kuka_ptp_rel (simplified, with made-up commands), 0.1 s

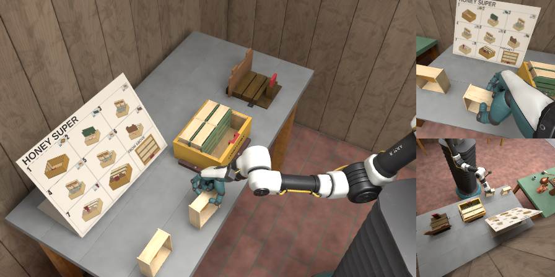R joints 16 6 91 -3 -61 56, 574 -277 104, 34 35 -87, 71 -70 -1, 19, tips 17 22 107, 17 69 108, 7 44 66, -10 41 59, -21 41 54. Torso joints 402. Base. Camera 640 386 1163, -8 -65 -76, -99 12 0

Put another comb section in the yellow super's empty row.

PTP_REL {A1 0.73, A2 0.26, A3 2.09, A4 0.36, A5 -2.81, A6 -0.22}
GRIP(15.5)
